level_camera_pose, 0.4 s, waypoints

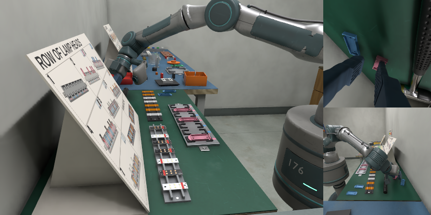R -208 286 860, -39 75 -54, 89 15 -43, 27. Base. Camera 310, 1 35 94, 100 -2 0
R448571465461575446589515457027 B500500500

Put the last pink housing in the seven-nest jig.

R449571467461575447589515456027 B500499500
